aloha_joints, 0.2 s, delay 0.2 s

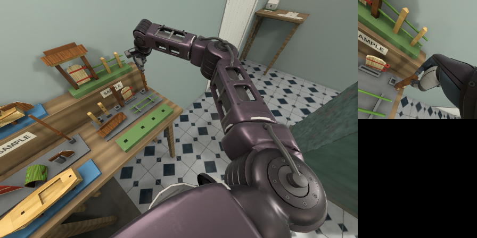R joints 94 33 -88 68 74 -62 30, 670 -153 949, 0 0 -100, 99 15 0, 4, tips 13 27 104, 13 50 105, 5 37 55, -8 34 50, -18 33 45. Torso joints 572. Base. Camera 115 -39 1283, 50 -30 -81, -51 -86 0
[1.645, 0.571, -1.542, 1.183, 1.289, -1.082, 0.526, 0.04, 0.013, 0.027, 0.104, 0.013, 0.050, 0.105, 0.005, 0.037, 0.055, -0.008, 0.034, 0.050, -0.018, 0.033, 0.045, 0.572, 0.000, 0.000, 0.000]

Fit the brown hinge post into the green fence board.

[1.721, 0.599, -1.604, 1.420, 1.166, -1.238, 0.954, 0.00, 0.014, 0.034, 0.103, 0.014, 0.044, 0.103, 0.005, 0.037, 0.055, -0.008, 0.036, 0.048, -0.018, 0.035, 0.044, 0.575, 0.000, 0.000, 0.000]
